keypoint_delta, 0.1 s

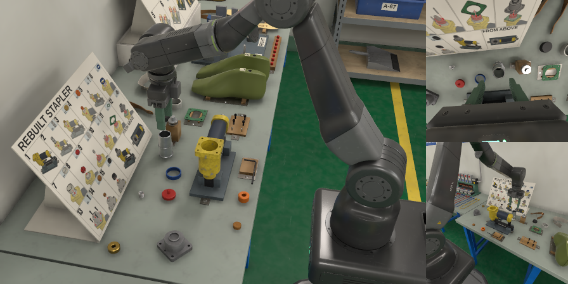R -125 739 1028, 0 100 0, 21 0 98, 54. Base. Camera 1673, 0 62 78, 100 -1 0

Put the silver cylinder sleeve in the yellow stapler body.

R498518504498500500498500500
